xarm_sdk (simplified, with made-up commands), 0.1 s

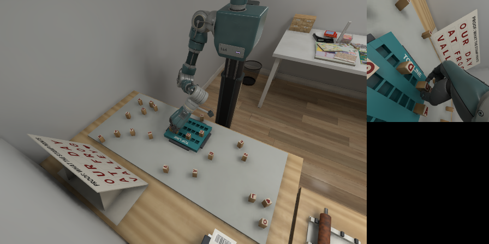R 492 -92 884, 1 -44 -90, 100 -1 2, 15, tips 15 25 124, 15 66 126, 6 45 64, -10 43 56, -22 41 51. Base. Camera 949 267 1572, -56 -38 -74, -52 85 -4
arm.set_servo_cartesian([492.2, -91.6, 883.6, 178.8, 26.1, 89.0])
arm.set_gripper_position(134)
arm.move_thumb(14.6, 25.1, 124.5)
arm.move_index(14.8, 65.7, 125.9)
arm.move_middle(6.4, 44.8, 63.6)
arm.move_ring(-10.0, 42.8, 56.4)
arm.move_little(-22.0, 41.1, 51.4)
base.move(0.0, 0.0, 0.0)

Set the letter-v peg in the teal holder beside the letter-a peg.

arm.set_servo_cartesian([493.0, -92.8, 903.5, 178.8, 26.1, 88.8])
arm.set_gripper_position(245)
arm.move_thumb(14.7, 17.1, 124.4)
arm.move_index(15.0, 76.1, 125.9)
arm.move_middle(6.4, 43.1, 70.3)
arm.move_ring(-10.0, 41.1, 61.1)
arm.move_little(-21.4, 39.9, 55.4)
